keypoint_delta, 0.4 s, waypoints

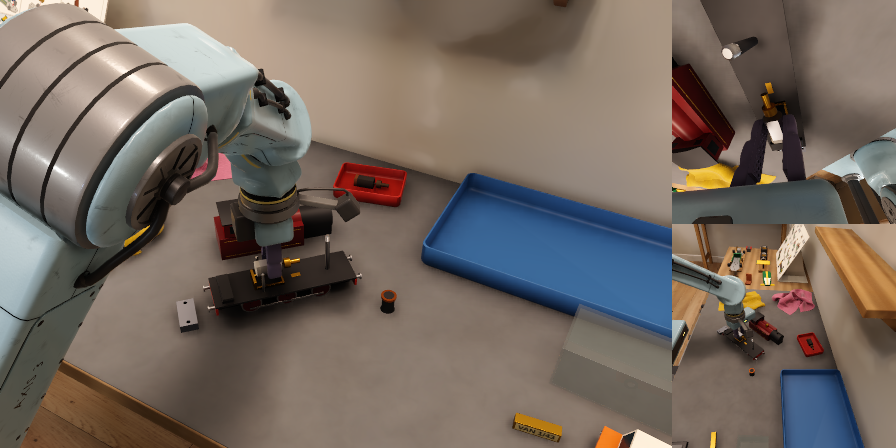R -68 500 553, 0 100 -1, 32 -1 -95, 19. Base. Camera 563, 1 62 79, 100 -2 0

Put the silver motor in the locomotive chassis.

R498510499505500483493501518 B500500500
